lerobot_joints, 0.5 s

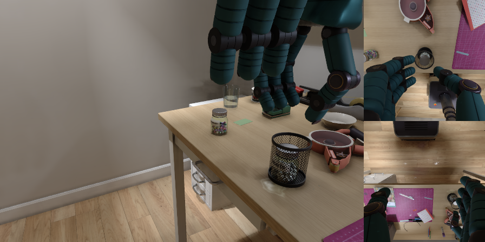R joints -31 43 -5 94 -18 54 -50, 646 97 309, 0 0 -100, 0 100 0, 202, tips 0 -119 232, 37 116 235, 0 116 235, -37 116 235. L joints 0 58 -14 61 -11 59 88, 866 327 186, 0 3 -100, 0 -100 -3, 54, tips 0 42 232, 37 -40 235, 0 -40 234, -37 -39 234. Torso joints 127. Camera 460 -14 351, 37 85 -38, 91 -41 -4
{"right_j1.pos": -31.2, "right_j2.pos": 42.6, "right_j3.pos": -4.6, "right_j4.pos": 94.0, "right_j5.pos": -18.2, "right_j6.pos": 54.3, "right_j7.pos": -50.4, "right_grip.pos": 100, "right_thumb_x.pos": 0.0, "right_thumb_y.pos": -119.0, "right_thumb_z.pos": 232.1, "right_index_x.pos": 36.8, "right_index_y.pos": 116.3, "right_index_z.pos": 234.7, "right_middle_x.pos": 0.0, "right_middle_y.pos": 116.3, "right_middle_z.pos": 234.7, "right_ring_x.pos": -36.8, "right_ring_y.pos": 116.3, "right_ring_z.pos": 234.7, "left_j1.pos": 0.2, "left_j2.pos": 57.6, "left_j3.pos": -14.2, "left_j4.pos": 60.8, "left_j5.pos": -11.5, "left_j6.pos": 59.4, "left_j7.pos": 87.9, "left_grip.pos": 27, "left_thumb_x.pos": 0.0, "left_thumb_y.pos": 42.1, "left_thumb_z.pos": 232.2, "left_index_x.pos": 36.8, "left_index_y.pos": -39.6, "left_index_z.pos": 234.5, "left_middle_x.pos": 0.0, "left_middle_y.pos": -40.0, "left_middle_z.pos": 234.4, "left_ring_x.pos": -36.8, "left_ring_y.pos": -39.3, "left_ring_z.pos": 234.5, "t1.pos": 127.0}

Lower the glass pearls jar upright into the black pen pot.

{"right_j1.pos": -31.2, "right_j2.pos": 42.6, "right_j3.pos": -4.6, "right_j4.pos": 94.0, "right_j5.pos": -18.2, "right_j6.pos": 54.2, "right_j7.pos": -50.4, "right_grip.pos": 100, "right_thumb_x.pos": 0.0, "right_thumb_y.pos": -119.0, "right_thumb_z.pos": 232.1, "right_index_x.pos": 36.8, "right_index_y.pos": 116.3, "right_index_z.pos": 234.7, "right_middle_x.pos": 0.0, "right_middle_y.pos": 116.3, "right_middle_z.pos": 234.7, "right_ring_x.pos": -36.8, "right_ring_y.pos": 116.3, "right_ring_z.pos": 234.7, "left_j1.pos": -0.9, "left_j2.pos": 55.0, "left_j3.pos": -14.3, "left_j4.pos": 58.7, "left_j5.pos": -11.0, "left_j6.pos": 64.8, "left_j7.pos": 87.3, "left_grip.pos": 27, "left_thumb_x.pos": 0.0, "left_thumb_y.pos": 43.0, "left_thumb_z.pos": 232.1, "left_index_x.pos": 36.9, "left_index_y.pos": -39.2, "left_index_z.pos": 234.4, "left_middle_x.pos": 0.0, "left_middle_y.pos": -40.2, "left_middle_z.pos": 234.2, "left_ring_x.pos": -36.9, "left_ring_y.pos": -39.1, "left_ring_z.pos": 234.6, "t1.pos": 126.9}
